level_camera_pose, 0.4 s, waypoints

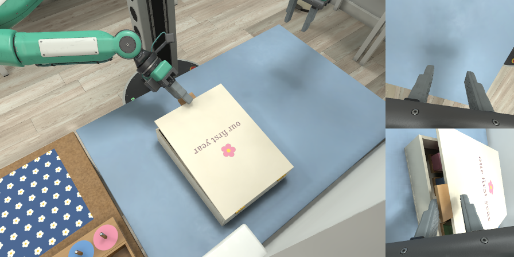R -17 596 469, 70 62 -35, 39 -74 -54, 31. L 295 472 647, 0 100 0, -70 0 71, 46. Camera 1474, 1 85 53, 100 -1 0
R496649367570562465539426446031 L574618412500600500430500571046

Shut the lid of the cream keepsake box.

R496651368572561467539425446031
